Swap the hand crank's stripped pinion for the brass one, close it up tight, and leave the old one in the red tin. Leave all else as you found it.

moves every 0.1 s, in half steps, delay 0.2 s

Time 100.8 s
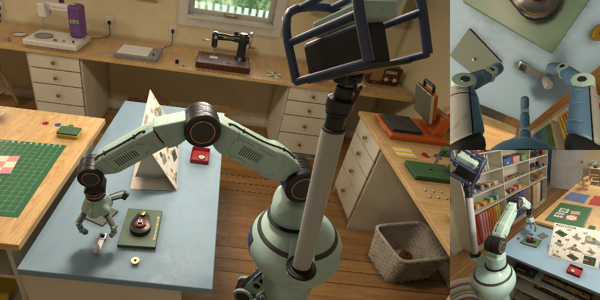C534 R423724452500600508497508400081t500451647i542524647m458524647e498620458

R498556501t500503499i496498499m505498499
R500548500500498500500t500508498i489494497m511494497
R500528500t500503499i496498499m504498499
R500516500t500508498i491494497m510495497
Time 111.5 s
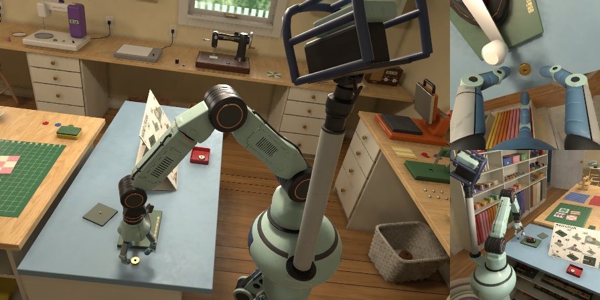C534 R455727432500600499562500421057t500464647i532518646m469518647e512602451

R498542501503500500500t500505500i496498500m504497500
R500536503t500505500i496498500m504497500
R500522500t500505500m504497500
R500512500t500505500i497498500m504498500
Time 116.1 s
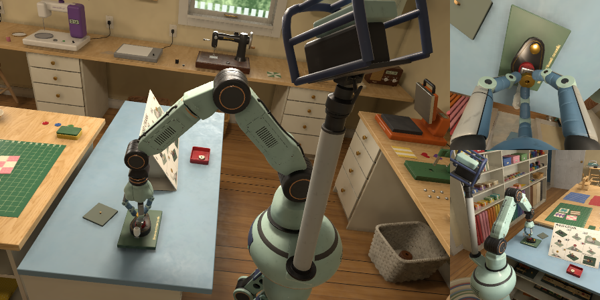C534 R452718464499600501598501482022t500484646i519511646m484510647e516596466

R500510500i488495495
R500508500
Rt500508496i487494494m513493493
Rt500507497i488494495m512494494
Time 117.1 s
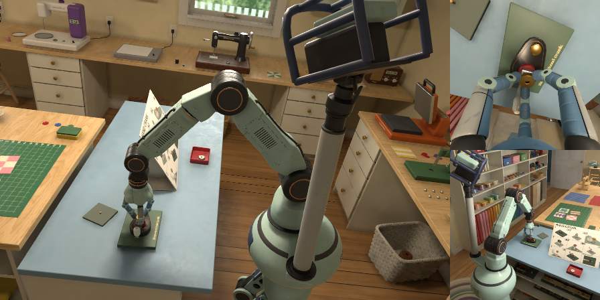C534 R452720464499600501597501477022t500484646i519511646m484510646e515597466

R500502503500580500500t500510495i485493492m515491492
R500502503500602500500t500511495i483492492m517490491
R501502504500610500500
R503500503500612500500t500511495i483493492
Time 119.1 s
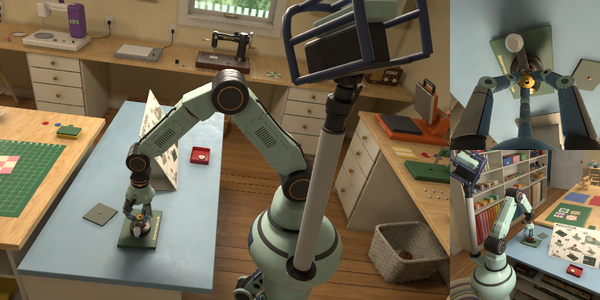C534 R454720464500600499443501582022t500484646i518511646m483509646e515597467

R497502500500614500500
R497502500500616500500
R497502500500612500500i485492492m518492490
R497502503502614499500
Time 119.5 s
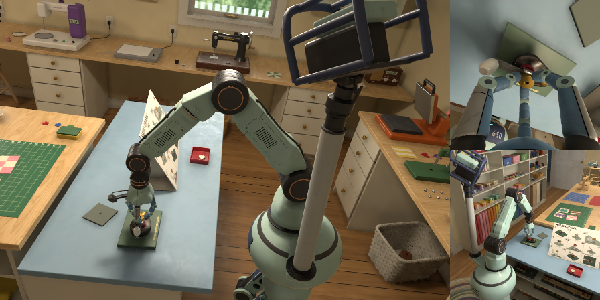C534 R453720464499600500523501597022t500484646i518512646m483508647e515597467

R497502503502614499500
R497502503500604500500i485491492m518493491
R498500501500566500500
R500500500500524500500
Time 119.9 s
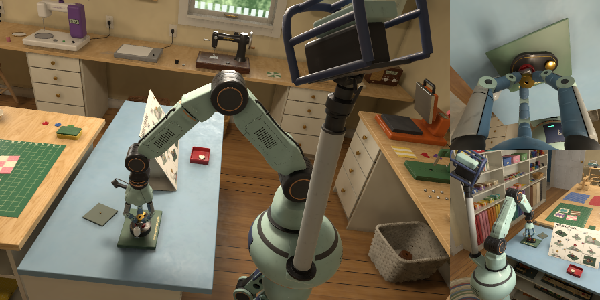C534 R452720464499600500588501547021t500484646i518512645m483508646e515597467

hold
Rt500507496i489495495m513496494
R500502500t500506497i492496496m510497496
R501502502502498499500t500502499i497498499m503499499
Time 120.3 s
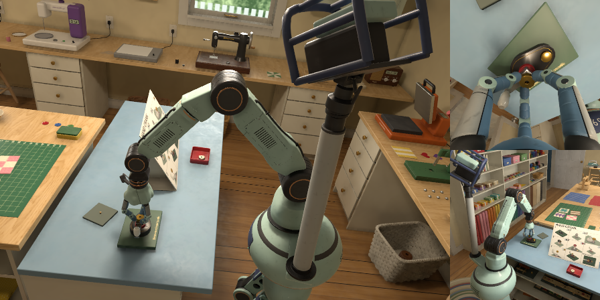C534 R452720464499600500596501529022t500484646i519511646m483509646e515597467

R503500503502494499500t500499500i501500500m499500500
R503500503500488500500t500497500i502501500m498501500
R503502503500482500500t500496500i504502500m496503500
R503502503500468500500t500491500i506503501m495505500
R501500502500448500500t500491500i503501501
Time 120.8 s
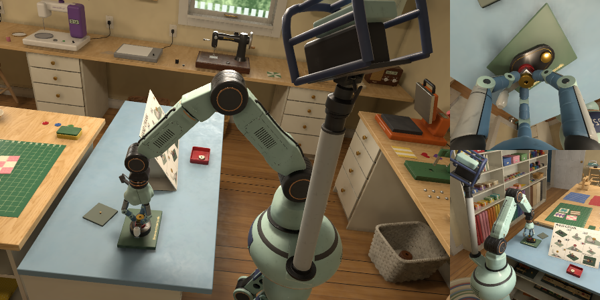C534 R453720464499600500594500535027t500481646i520512646m480509647e515597467

R500500500498422501500t500495500i500500501m498502500
R500500500498398501500t500499500
R500500500500388500500t500501500
R500500500500386500500t500501500
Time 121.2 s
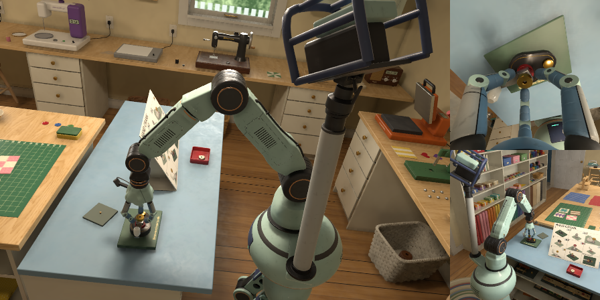C534 R453721465499600500568501573039t500472646i523514647m476513647e515597467

R500500500500386500500
R500500500500386500500
R500500500499388498500
R500500500499388498500
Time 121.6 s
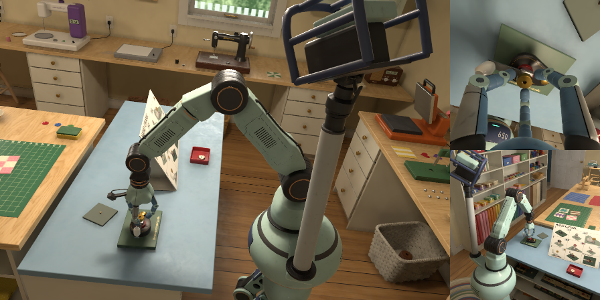C534 R453721465499600500489500599037t500473646i523513647m476513647e515597467

R500500500497386500500
R500500500498386501500
R500500500500386500500
R499500498500386500500
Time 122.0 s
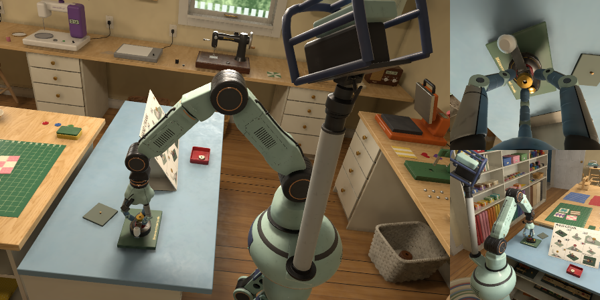C534 R453721465500600499419501558037t500473646i523513647m476513647e515597467

R499500498499386498500
R500500500500386500500
R500500500498388501500
R500500500500386500500
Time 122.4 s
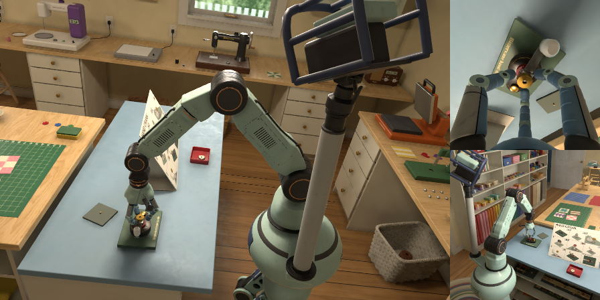C534 R453721464501600500403501477037t500473646i523513647m476513647e515598467

R500500500500386500500
R500500500500388500500
R500500500500386500500
R500500500500386500500
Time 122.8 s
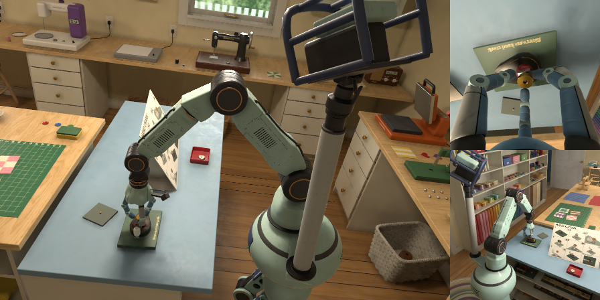C534 R453721464501600500453500412037t500473646i523513647m476513647e515597467

R500500500500388500500
R500500500500388500500
R500500500499386498500
R500500500499386498500
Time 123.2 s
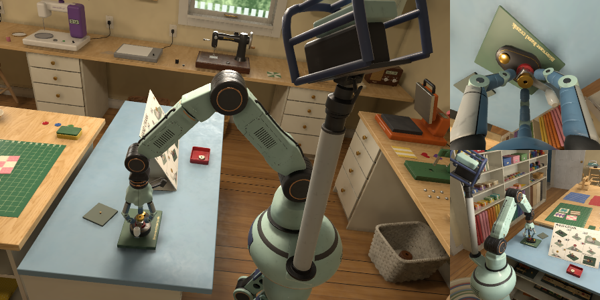C534 R453721464500600501535501406037t500473646i523513647m476513647e515597467

R500500500498386501500
R500500500498394501500
R501500502500434500500
hold
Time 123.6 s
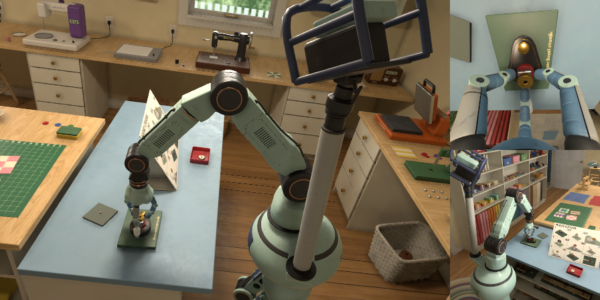C534 R453721464500600500593501464037t500473646i523513647m476513647e515597467

R500500500500496500500
hold
hold
R500500500500502500500t500505500i495497500m505498500
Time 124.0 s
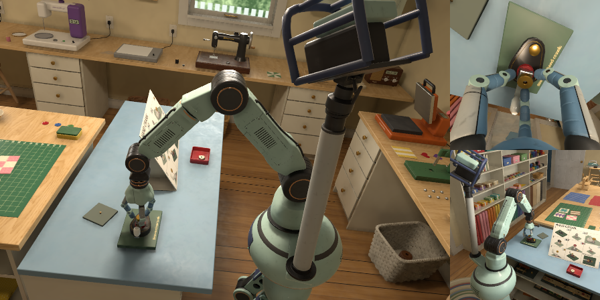C534 R453721464500600501599500483037t500473646i523513647m476513647e515597467

hold
R500498500500502500500t500505500m505498500
R500498500500502500500t500505500i495497500m505497500
R500500500500504500500t500505500i495497500m504497500
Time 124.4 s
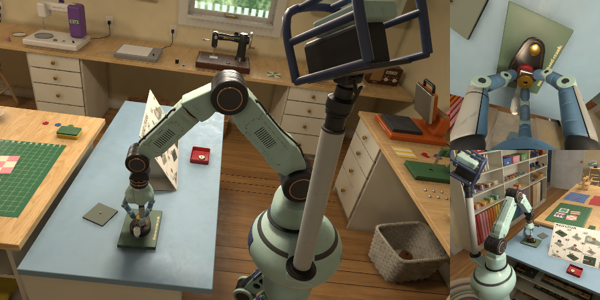C534 R453721464500600501598500482029t500478646i519511647m480512647e515597467

R500500500500506500500t500502500i499499499m500499499
R500500500500508500500t500504498i493496496m507496496
R500502500500514500500t500509495i487493492m513492493
R500500500500532500500t500511495i484492492m515491493
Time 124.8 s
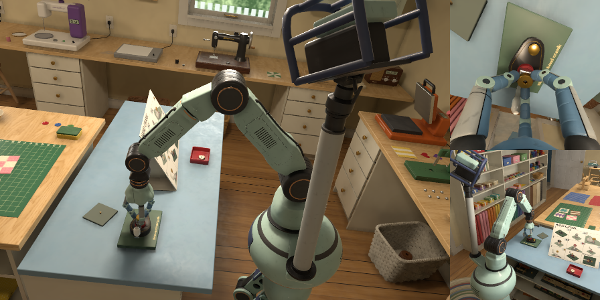C534 R453720464500600501598501479025t500480647i518510647m481511647e515597467

R500500500500552500500t500508496i487494494m512492494
R499500498500578500500
R499500498502600499500m511492495
R500500500502612499500i486495493m511492494
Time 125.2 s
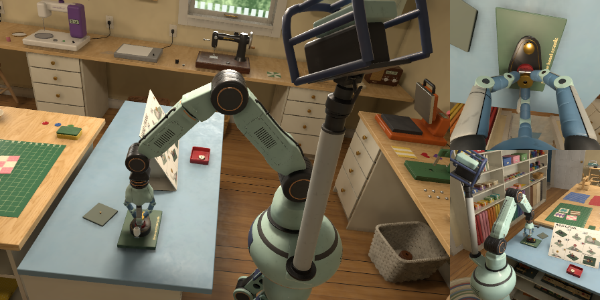C534 R453721464500600500587500451023t500481646i517509646m483511646e515597467

R500498500501614502500t500510496i484494493m513491494
R500498500501616502500t500511495i482493491m514490492
R500500500500616500500t500512495m515490492
R499500498500614500500
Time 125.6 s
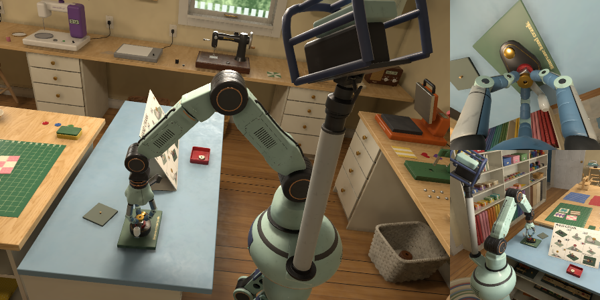C534 R453720464500600501523501403023t500481646i517509646m483510646e515597467

R499498498500614500500i482493491
R498498501500614500500
R498500501500616500500
R500500500500614500500
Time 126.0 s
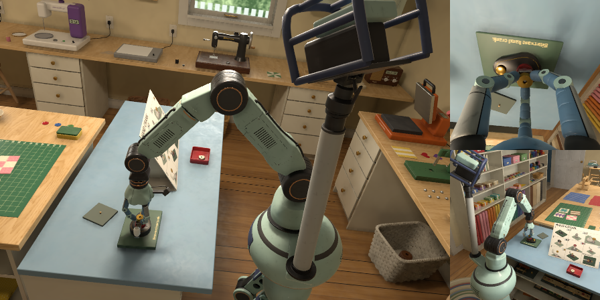C534 R453720464500600500442500419022t500481646i517509646m484510646e515597467

R500498500500614500500
R500498500500614500500
R500498500500614500500
R500498500500614500500
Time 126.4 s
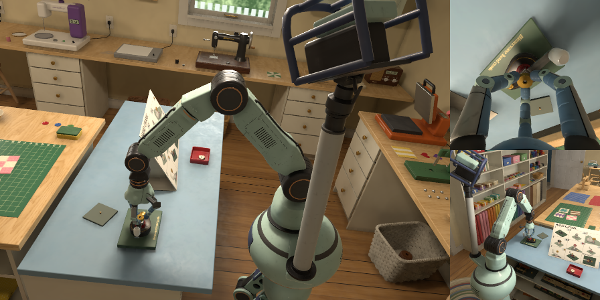C534 R453721464500600500401500490022t500481646i517509646m484510646e515597467

R500498500500616500500
R500498500500612500500
R500498500500612500500t500512494i482494491m514489492
R500498500502614499500
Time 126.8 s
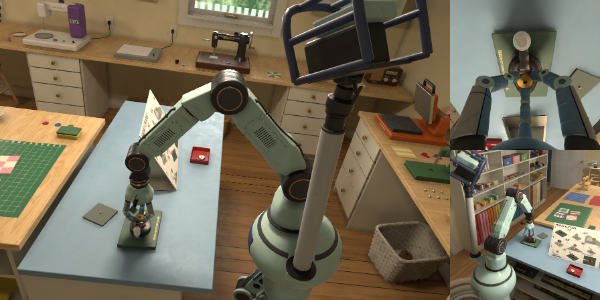C534 R453721464500600499427500568022t500481646i517509646m484510646e515597467

R500498500502614499500
R500498500500614500500
R500498500500614500500
R500498500500612500500
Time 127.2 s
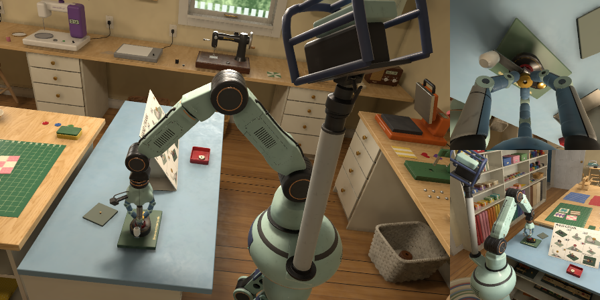C534 R453721464500600500504500600022t500481646i516510646m483510646e515597467

R500498500501614502500
R500498500503614500500
R500498500502608499500
R500498500500568500500
